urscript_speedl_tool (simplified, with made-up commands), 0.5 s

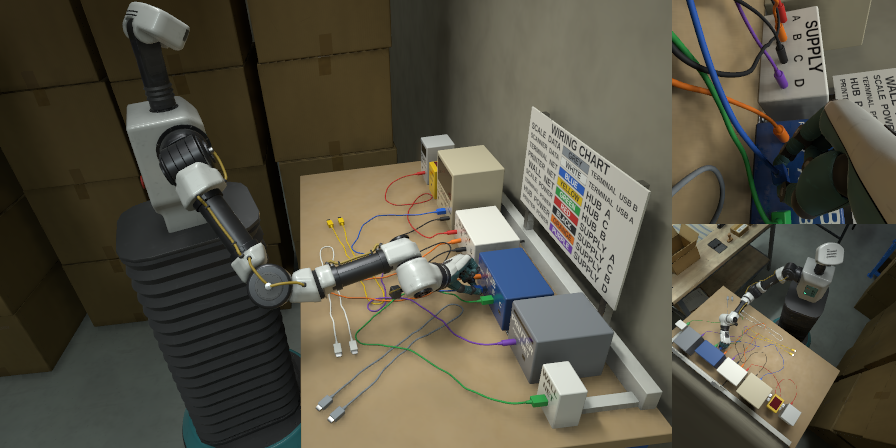R 261 774 877, 69 72 -2, 27 -23 93, 1, tips 3 33 123, 17 54 124, 7 45 63, -10 43 56, -22 42 51. Base. Camera 1658, -6 53 84, 99 10 0

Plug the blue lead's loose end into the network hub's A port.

speedl(in_tool([0.002, -0.028, -0.053, 0.00, 0.00, 0.00]), a=5)
rq_move(255)
set_thumb([0.000, -0.009, 0.007])
set_index([-0.003, 0.009, 0.007])
set_middle([0.000, 0.000, -0.002])
set_ring([0.000, 0.000, 0.000])
set_little([0.000, 0.000, 0.000])
set_base([0.001, 0.000, 0.001])
